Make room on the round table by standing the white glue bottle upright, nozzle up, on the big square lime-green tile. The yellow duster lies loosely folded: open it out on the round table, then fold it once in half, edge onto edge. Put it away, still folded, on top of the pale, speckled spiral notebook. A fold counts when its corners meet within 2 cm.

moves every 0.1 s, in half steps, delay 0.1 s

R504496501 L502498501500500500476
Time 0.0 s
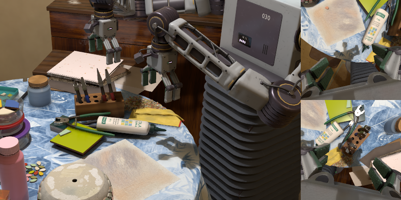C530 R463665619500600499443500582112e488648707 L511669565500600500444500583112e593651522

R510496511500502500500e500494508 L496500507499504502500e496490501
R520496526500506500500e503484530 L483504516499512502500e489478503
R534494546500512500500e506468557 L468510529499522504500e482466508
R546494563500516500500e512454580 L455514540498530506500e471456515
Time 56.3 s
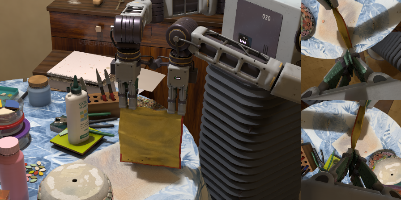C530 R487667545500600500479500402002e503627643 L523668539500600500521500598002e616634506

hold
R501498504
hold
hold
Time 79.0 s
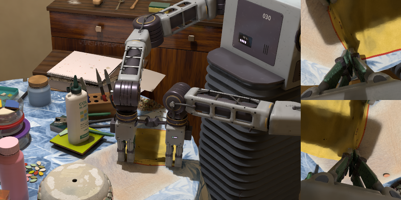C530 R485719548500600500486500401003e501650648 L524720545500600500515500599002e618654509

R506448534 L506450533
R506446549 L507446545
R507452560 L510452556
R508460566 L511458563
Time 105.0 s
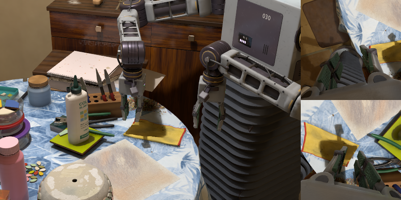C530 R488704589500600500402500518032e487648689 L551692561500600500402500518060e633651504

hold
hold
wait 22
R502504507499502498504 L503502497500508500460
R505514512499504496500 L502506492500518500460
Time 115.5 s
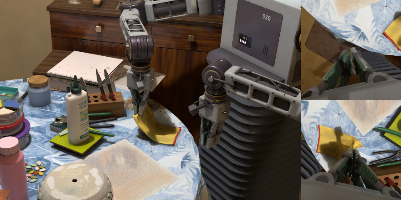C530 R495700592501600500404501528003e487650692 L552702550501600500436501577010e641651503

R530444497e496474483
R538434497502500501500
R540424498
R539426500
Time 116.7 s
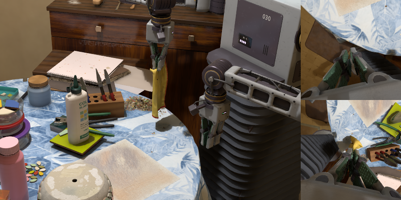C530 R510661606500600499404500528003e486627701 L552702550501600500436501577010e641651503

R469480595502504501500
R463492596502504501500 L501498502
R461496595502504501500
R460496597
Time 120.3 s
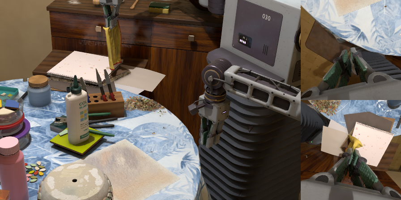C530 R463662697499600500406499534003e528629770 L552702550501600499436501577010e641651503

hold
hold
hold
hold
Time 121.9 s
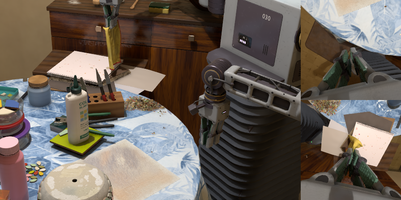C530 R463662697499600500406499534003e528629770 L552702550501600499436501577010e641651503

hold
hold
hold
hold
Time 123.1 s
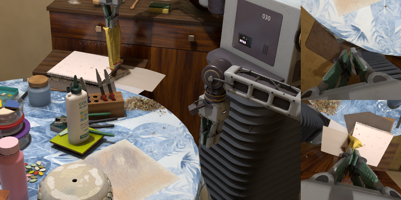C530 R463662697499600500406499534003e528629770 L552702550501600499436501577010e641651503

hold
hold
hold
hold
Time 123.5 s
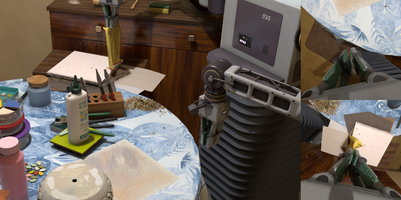C530 R463662697499600500406499534003e528629770 L552702550501600499436501577010e641651503

R499508502
R495520505
R483534510499498498500
R474538514
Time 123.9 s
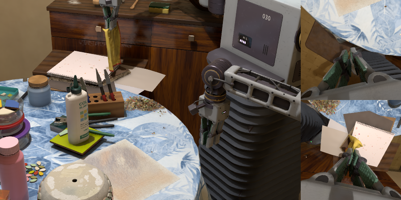C530 R462665698500600500406499534003e528629770 L552702550501600499436501577010e641651503

R463540515
R457536516
R455534515
R457536516
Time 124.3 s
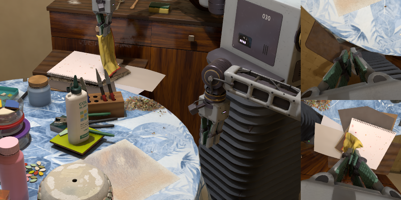C530 R454673701501600500406501533003e527629769 L552702550501600499436501577010e641651503

R457538516
R457538516
R457540516
R457542516
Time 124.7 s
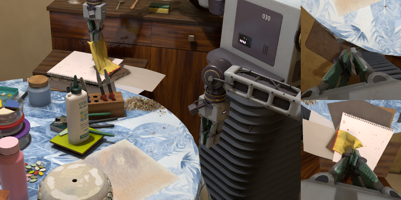C530 R444682704501600500406501533003e523630767 L552702550501600499436501577010e641651503

R457546516
R457546516
R459546516
R459546516
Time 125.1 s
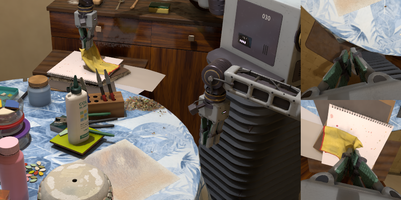C530 R436691707501600500406501533003e518632763 L552702550501600499436501577010e641651503

R459544516
R459542516
R464534511
R468524510e476506479
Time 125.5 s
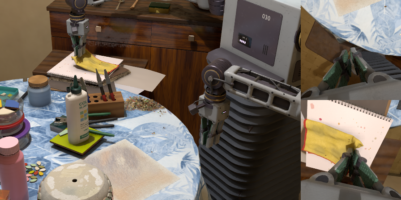C530 R426701711501600500406501533003e513635759 L552702550501600499436501577010e641651503

R473518509e480502480
R473512509
R482512508
R489506503
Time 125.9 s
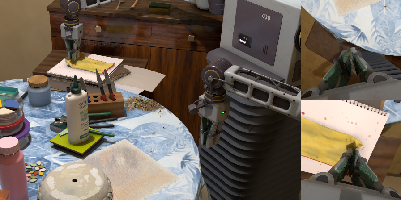C530 R419707714501600500406501533003e510636755 L552702550501600499436501577010e641651503

hold
R502496501
hold
hold
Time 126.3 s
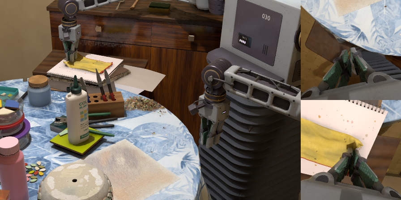C530 R417709714500600500406500533003e509636754 L552702550501600499436501577010e641651503

R500498500
R499500502500500500529
R500500500
hold
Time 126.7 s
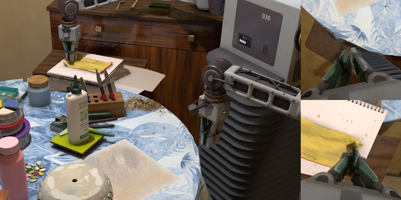C530 R417709714500600500406500533007e508637754 L552702550501600499436501577010e641651503

hold
R502494501
R502482501
R502466501
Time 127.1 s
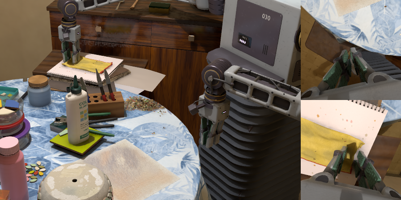C530 R416709714500600500406500533032e508637754 L552702550501600499436501577010e641651503

R504446501
R505436503500500500538
R509426515
R511426528
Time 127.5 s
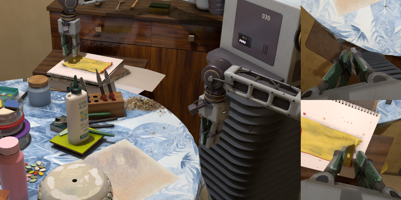C530 R417700715500600500406500533032e509635755 L552702550501600499436501577010e641651503

R514424541
R518426544
R517438537
R513452530
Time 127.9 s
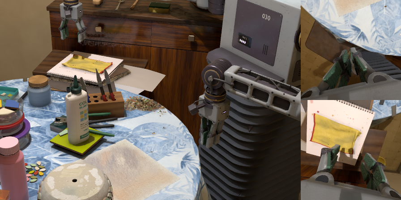C530 R419686722500600500406500533070e513633759 L552702550501600499436501577010e641651503

R508474517
hold
R502496499
hold
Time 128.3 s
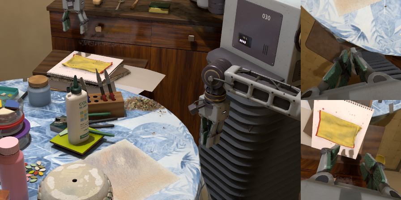C530 R421680726500600500406500533070e515632760 L552702550501600499436501577010e641651503

hold
hold
hold
hold
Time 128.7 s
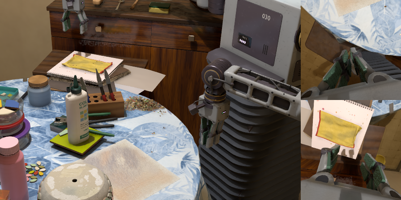C530 R421680726501600500406501533070e515632760 L552702550501600499436501577010e641651503

hold
hold
hold
hold
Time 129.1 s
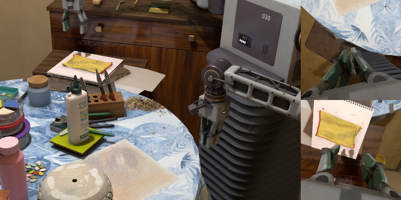C530 R421680726501600500406501533070e515632760 L552702550501600499436501577010e641651503

hold
hold
hold
hold
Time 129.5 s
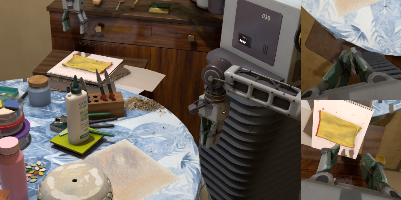C530 R421680726501600500406501533070e515632760 L552702550501600499436501577010e641651503

hold
hold
hold
hold
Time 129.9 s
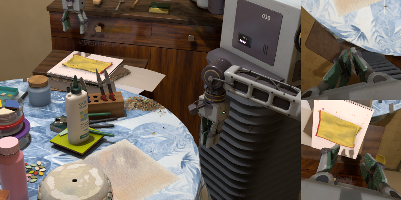C530 R421680726501600500406501533070e515632760 L552702550501600499436501577010e641651503

done
